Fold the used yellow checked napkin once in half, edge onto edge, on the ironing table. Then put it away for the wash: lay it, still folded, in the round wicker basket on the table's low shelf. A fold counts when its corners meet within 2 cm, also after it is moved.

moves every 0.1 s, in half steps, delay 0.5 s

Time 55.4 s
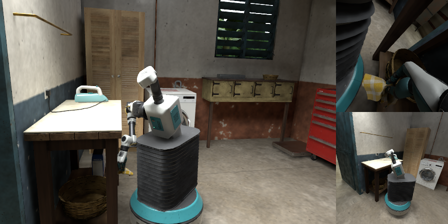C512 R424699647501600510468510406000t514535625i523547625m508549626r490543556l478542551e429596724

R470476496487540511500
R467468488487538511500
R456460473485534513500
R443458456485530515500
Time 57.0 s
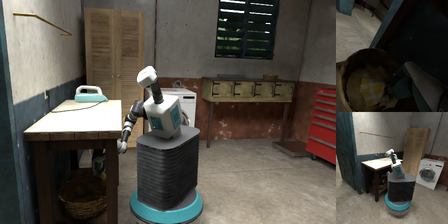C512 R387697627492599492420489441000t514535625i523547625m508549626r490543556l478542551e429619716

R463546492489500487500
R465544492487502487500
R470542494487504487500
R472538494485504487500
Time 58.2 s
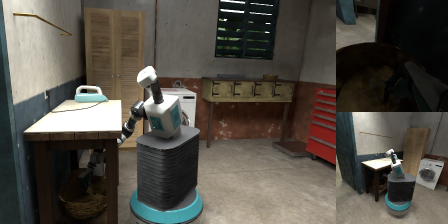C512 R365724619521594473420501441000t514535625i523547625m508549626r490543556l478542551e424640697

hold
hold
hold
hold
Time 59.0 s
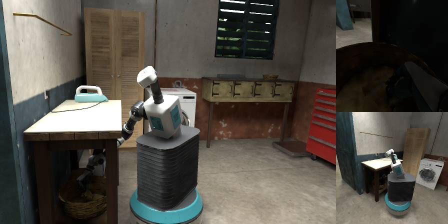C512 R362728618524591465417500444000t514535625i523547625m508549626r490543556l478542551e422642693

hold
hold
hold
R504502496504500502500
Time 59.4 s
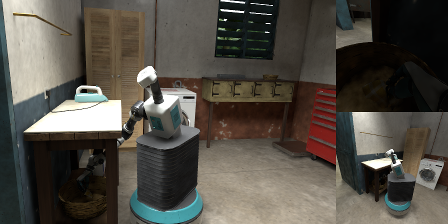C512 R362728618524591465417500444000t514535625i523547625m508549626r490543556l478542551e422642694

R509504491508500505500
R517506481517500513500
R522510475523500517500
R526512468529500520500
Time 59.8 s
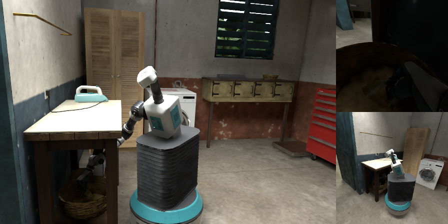C512 R362728618524591465417500444000t514535625i523547625m508549626r490543556l478542551e422642694

R526516468531500522500
R522518471529500522500
R518522475527500520500
R513518481519498515500
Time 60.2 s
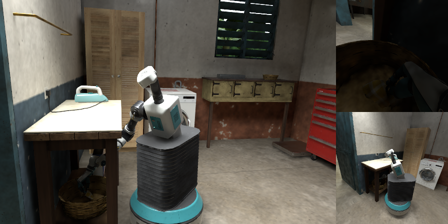C512 R364729616519594472417500444000t514535625i523547625m508549626r490543556l478542551e425644692

R509512487513498509500
R506506496506500506500
hold
hold
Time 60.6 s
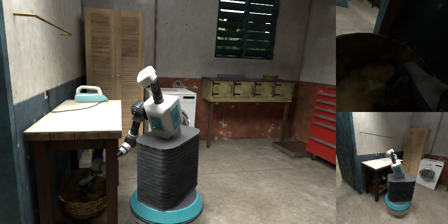C512 R368732611506599492417500444000t514535625i523547625m508549626r490543556l478542551e437654683

hold
hold
R498504500
R496510498
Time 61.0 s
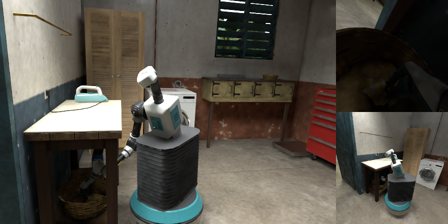C512 R369734609500600500417500444000t514535625i523547625m508549626r490543556l478542551e442658677

R494518494
R490524493502500500500
R485526491
R483526489
R485526489
R487528489
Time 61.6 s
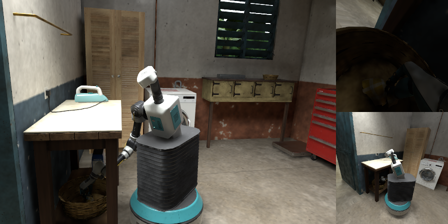C512 R369736609500600500417500444000t514535625i523547625m508549626r490543556l478542551e442658675

R492526493
R496524496
R500518500
R500512500
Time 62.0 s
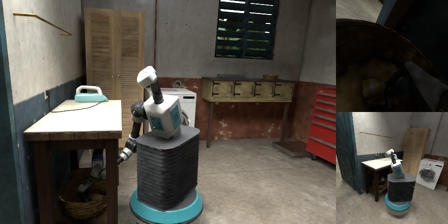C512 R366740608500600500417500444000t514535625i523547625m508549626r490543556l478542551e440660671

hold
hold
hold
R504502504500498500500
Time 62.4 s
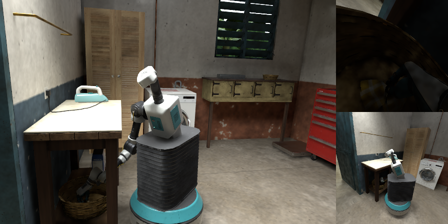C512 R364745606500600501417500444000t514535625i523547625m508549626r490543556l478542551e439661665

R506504508500494500500
R509506513498488500500
R511506517498486500500
R514506523500484500500
R516504525502484500500
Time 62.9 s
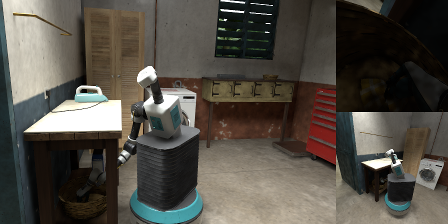C512 R364747606500600500417500444000t514535625i523547625m508549626r490543556l478542551e439661664

R514502525502484498500
R514502523500486498500
R511502521500488500500
R511502517500490500500
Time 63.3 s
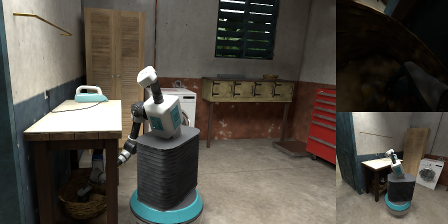C512 R366748608500600500421500439000t514535625i523547625m508549626r490543556l478542551e439660667

R509500515502492500500
R505500510500494498500
hold
hold
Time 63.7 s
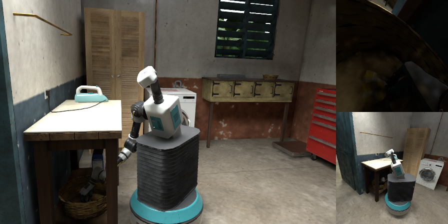C512 R368748613501600501428501431000t514535625i523547625m508549626r490543556l478542551e439659672

hold
R500502500500500502500
R500506498500502504500
R500510498
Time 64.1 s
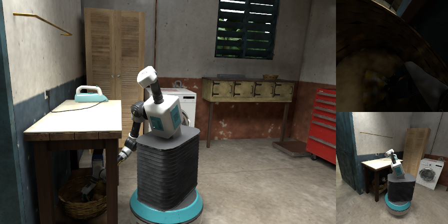C512 R370748616501600501432502427000t514535625i523547625m508549626r490543556l478542551e438658675

R500508498
hold
hold
hold
hold
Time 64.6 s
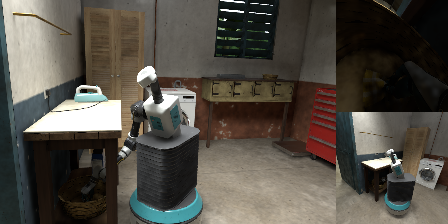C512 R370749616500600501432501427000t514535625i523547625m508549626r490543556l478542551e439658675

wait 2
Rt502515496i499498499m498495497r500500501l500500501
Rt501502499i501510502m499507500r500499504l501499503
Rt501489499i502520502m501522501r500498508l501498507
Rt501483499i502526500m500525500r500499505l500499505
Rt501481499i500522498m499519499l500499502
Rt500486499i499518497m498512498r500500502l500500502
Rt500491499i499508499m498507499
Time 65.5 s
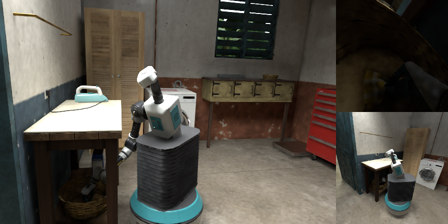C512 R370749616500600501432501427000t514535625i523547625m507549626r490542556l478542551e439658674

Rt500494500i500501501m499503500r500500502
Rt500501501i500501502m500501501r500499502l501499502
Rt500510500i500498500m501498500r500499501l501500500
R500502500t501516499i500497499m501496499r500500498l501500498
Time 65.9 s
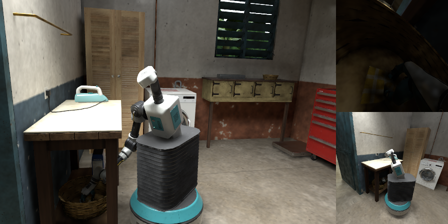C512 R370750616500600501432501427039t515519624i524573625m507574625r490541562l478540557e439658674

R500504500t501515498i500496499m500495499r500500497
Ri500497500r500500497l501500497
Ri500497500m500497500r500500497
Rt500500501i500499501r500500497l500500498
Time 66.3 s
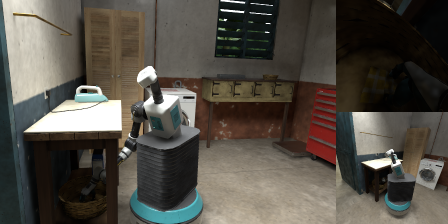C512 R370750616500600501432501427046t515516624i524577625m506578625r490540565l479539559e439658674

R502504502t499498502m500500501r500500497l500500498
Rt499497502m500500501r500501498l500501498
Ri500499500r500502500l500501500
R502504502m500499500r500501501
